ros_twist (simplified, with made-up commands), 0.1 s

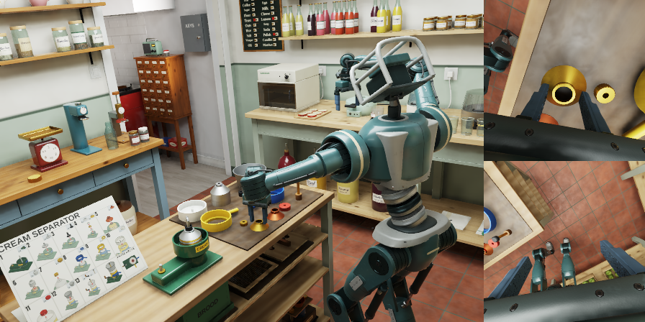R 476 -203 397, 0 0 -100, 0 -100 0, 110. L 372 388 41, 1 0 -100, 84 54 1, 50. Base. Camera -955 1119 870, 83 -43 -35, -49 -87 -10

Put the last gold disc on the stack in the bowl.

right_twist: {linear: {x: 0.000, y: 0.000, z: 0.000}, angular: {x: 0.00, y: 0.00, z: 0.00}}
right_gripper: {position: 0.110}
left_twist: {linear: {x: -0.002, y: -0.004, z: -0.001}, angular: {x: 0.00, y: 0.00, z: 0.00}}
left_gripper: {position: 0.028}
cmd_vel: {linear: {x: 0.000, y: 0.000}, angular: {z: 0.00}}
